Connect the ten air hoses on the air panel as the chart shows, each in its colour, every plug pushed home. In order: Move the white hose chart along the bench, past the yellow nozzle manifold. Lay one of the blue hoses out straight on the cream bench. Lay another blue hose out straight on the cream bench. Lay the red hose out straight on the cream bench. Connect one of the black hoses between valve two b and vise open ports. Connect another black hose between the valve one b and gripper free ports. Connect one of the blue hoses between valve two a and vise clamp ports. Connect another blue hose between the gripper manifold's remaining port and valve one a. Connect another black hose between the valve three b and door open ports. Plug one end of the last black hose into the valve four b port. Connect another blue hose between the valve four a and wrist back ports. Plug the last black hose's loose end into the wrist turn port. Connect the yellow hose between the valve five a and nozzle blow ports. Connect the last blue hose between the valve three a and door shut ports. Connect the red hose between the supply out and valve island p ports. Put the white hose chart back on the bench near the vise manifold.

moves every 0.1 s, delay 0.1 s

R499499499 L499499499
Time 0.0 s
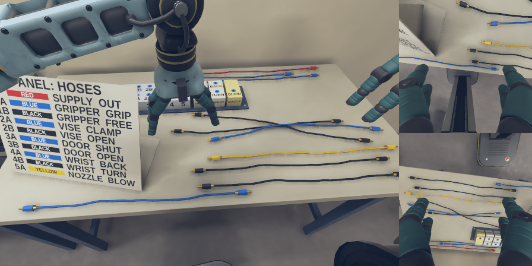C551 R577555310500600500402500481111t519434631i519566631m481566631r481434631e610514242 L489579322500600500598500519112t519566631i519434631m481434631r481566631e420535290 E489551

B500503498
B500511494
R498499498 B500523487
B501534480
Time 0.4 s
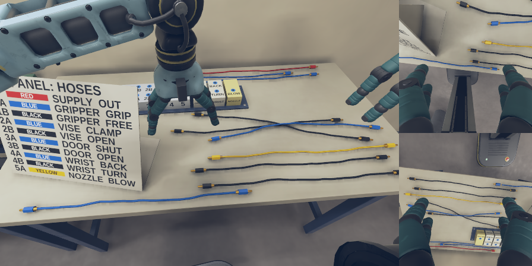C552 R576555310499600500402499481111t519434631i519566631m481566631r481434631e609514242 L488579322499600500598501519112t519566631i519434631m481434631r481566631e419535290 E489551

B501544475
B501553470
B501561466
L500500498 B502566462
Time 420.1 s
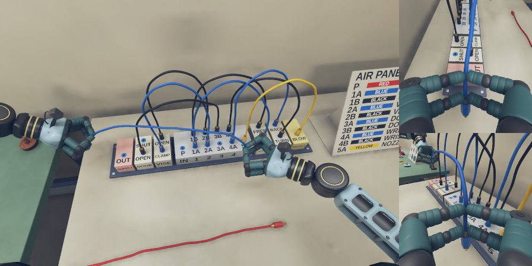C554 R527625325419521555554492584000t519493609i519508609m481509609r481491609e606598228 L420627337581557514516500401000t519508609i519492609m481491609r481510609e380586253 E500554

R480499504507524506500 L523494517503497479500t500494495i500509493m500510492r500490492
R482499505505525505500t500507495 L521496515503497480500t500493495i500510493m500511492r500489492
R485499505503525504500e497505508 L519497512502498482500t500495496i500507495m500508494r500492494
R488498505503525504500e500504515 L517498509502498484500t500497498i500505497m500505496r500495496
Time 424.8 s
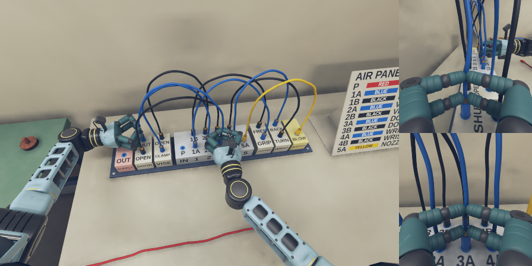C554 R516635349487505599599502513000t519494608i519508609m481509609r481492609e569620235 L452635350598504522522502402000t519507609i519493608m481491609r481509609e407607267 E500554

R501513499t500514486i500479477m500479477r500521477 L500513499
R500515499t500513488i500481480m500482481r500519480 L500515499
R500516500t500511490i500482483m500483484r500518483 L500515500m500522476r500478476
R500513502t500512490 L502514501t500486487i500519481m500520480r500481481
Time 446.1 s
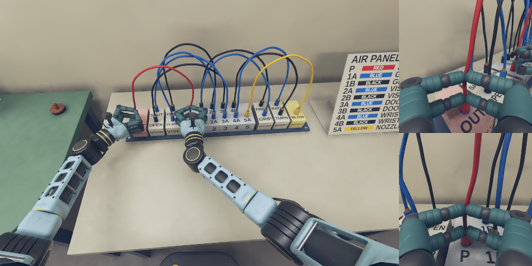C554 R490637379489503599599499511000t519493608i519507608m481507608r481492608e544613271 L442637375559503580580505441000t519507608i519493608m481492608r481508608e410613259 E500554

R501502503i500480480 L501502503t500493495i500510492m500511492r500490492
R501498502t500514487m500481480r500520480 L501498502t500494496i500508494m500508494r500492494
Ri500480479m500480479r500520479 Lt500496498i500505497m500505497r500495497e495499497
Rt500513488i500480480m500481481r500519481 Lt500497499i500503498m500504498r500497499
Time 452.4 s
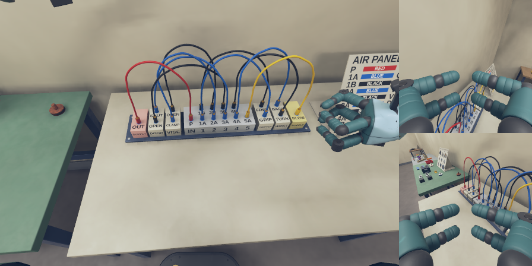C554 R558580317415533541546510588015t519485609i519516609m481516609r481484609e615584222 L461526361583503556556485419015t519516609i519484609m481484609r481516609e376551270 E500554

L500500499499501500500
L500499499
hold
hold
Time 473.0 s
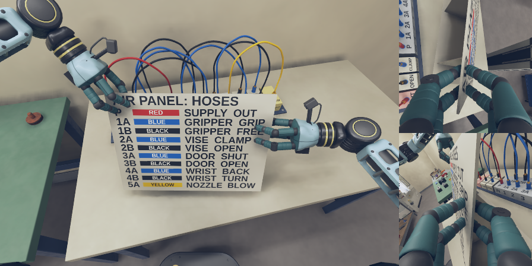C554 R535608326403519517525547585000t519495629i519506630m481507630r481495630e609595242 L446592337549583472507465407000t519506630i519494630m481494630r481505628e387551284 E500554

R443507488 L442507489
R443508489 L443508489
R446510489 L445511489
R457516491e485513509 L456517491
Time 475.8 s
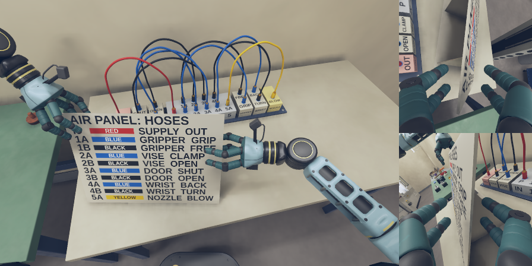C554 R507621322404519518525547585060t518461631i519537631m481537631r481463631e599605246 L417604333549583472507464407061t518540631i519462631m481463631r481538631e378555272 E500554

Rt500499500
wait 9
R503499498 L499497500
R507498498 L497494501
R514496497 L493488503
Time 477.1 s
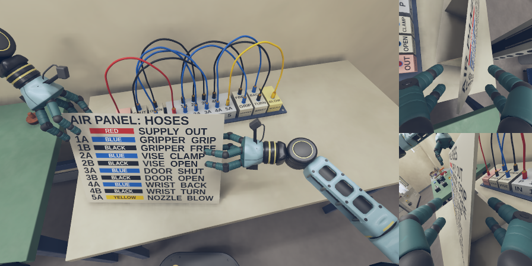C554 R507621322404519518525547585069t518457631i519543631m481543631r481457631e599605246 L417604333549583472507464407069t518543631i519458631m481458631r481542631e378555272 E500554

R520495496 L487483504
R527494494 L481478506
R535493492 L477476506
R540493489 L470478505501499499500e502492505
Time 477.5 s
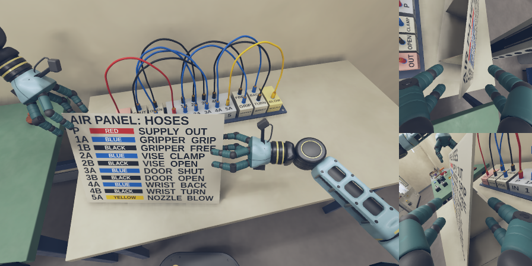C554 R512619321404520518525547585069t518457631i519543631m481543631r481457631e602603243 L414600334549583472507464407069t518543631i519457631m481458631r481542631e379554273 E500554

R541493485 L461483502504497497500e498494497
R540494481 L453491496507495496500e492497487
R538494479 L450498487508494495500e487501476
R538494478 L451502480509493494500e485502470
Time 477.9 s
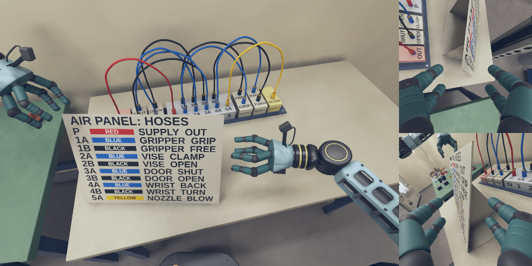C554 R525618317404520518525547585069t518457631i519543631m481543631r481457631e608598236 L402595336552582476509467406069t518543631i519457631m481458631r481542631e378553272 E500554

R538494478 L453502475509493494500
R532496482 L463501478507494495500
R521498488 L477500485
hold
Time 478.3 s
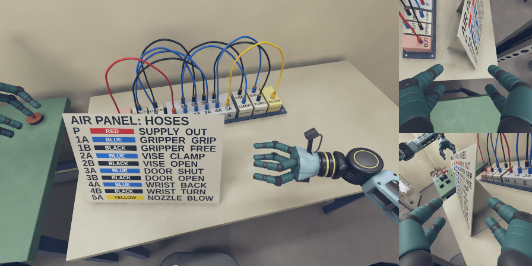C554 R537616310404520518525547585069t518457631i519543631m481543631r481457631e612591228 L387595330559580489514476404069t518543631i519457631m481458631r481542631e373553262 E500554

hold
L500500499500500500500
hold
R500499498 L501499498
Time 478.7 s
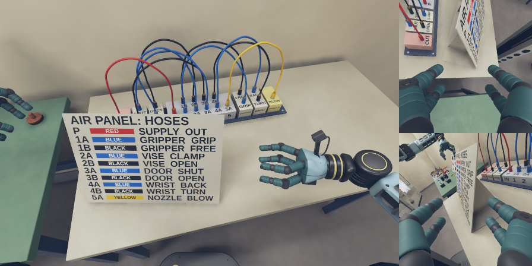C554 R539616309404519518525547585069t518457631i519543631m481543631r481457631e613590227 L384595329560579490515477404069t518543631i519457631m481458631r481542631e373553260 E500554

hold
L502499499
L503499499
hold
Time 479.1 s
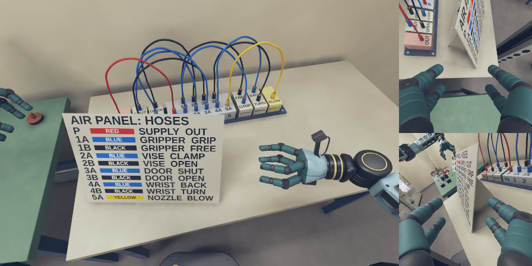C554 R539616309403519518525547585069t518457631i519543631m481543631r481457631e613590227 L384595329560579490515477404069t518543631i519457631m481458631r481542631e373553260 E500554

hold
hold
hold
hold
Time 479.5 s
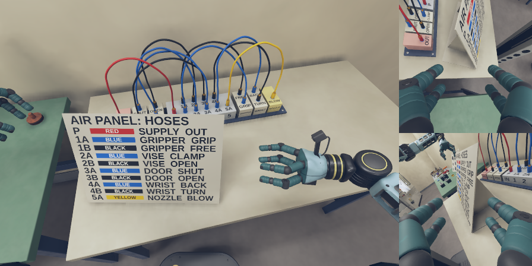C554 R539616309403519518525547585069t518457631i519543631m481543631r481457631e613590227 L385595328560579490515477404069t518543631i519457631m481458631r481542631e373553260 E500554

L501499499
hold
hold
hold
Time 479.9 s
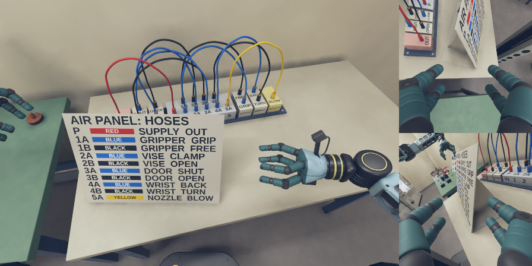C554 R539616309403519518525547585069t518457631i519543631m481543631r481457631e613590227 L385595328560579490515477404069t518543631i519457631m481458631r481542631e373553260 E500554

hold
hold
hold
hold
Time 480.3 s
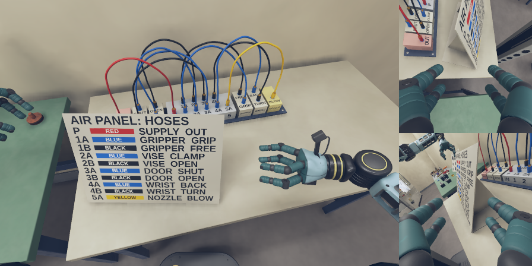C554 R539616309403519518525547585069t518457631i519543631m481543631r481457631e613590227 L385595328560579490515477404069t518543631i519457631m481458631r481542631e373553260 E500554

done
